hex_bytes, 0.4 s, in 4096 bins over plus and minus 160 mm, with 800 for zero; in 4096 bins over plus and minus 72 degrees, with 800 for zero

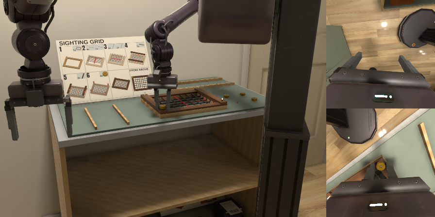R -3 405 1217, 0 100 0, -99 0 14, 32. L -282 302 712, 0 100 0, 98 0 21, 110. Base. Camera 463, 0 32 95, 100 0 0

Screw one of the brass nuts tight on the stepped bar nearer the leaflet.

8048008048027FD5C8FF5800800800800800800000800800800
